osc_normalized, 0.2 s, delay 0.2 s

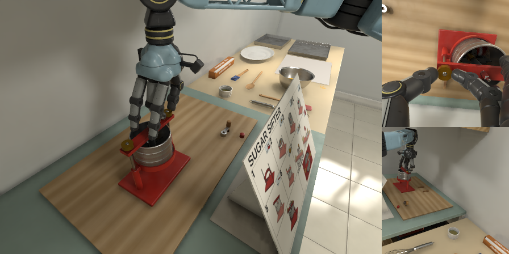R 705 -99 208, -1 1 -100, -1 100 1, 21, tips 0 -24 175, 30 98 175, 0 20 177, -30 95 176. Camera 432 248 510, 38 -67 -64, -87 -50 1

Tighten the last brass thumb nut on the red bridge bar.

[0.001, 0.000, -0.004, -0.001, 0.000, -0.136, 0.94, 0.000, 0.000, 0.000, 0.000, 0.000, 0.000, 0.000, 0.000, 0.000, 0.000, 0.000, 0.000]
